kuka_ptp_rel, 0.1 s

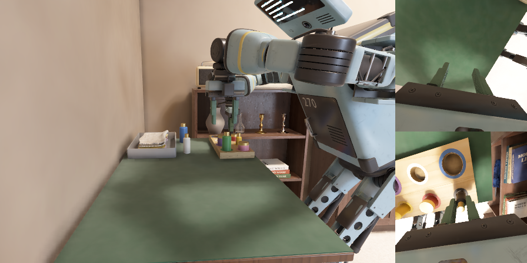R joints 127 85 -116 128 81 -77 43, 355 -398 73, -1 0 -100, 0 -100 0, 23. L joints 119 35 -83 102 -86 98 -17, 498 153 212, 0 -1 -100, -99 -10 0, 55. Torso joints 407. Base. Camera 643 915 338, -8 -98 -21, -100 8 0

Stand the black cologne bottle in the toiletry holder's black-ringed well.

R: PTP_REL {A1 -0.39, A2 -0.15, A3 -0.17, A4 -0.15, A5 -0.32, A6 0.45, A7 0.07}
R: GRIP(20.6)
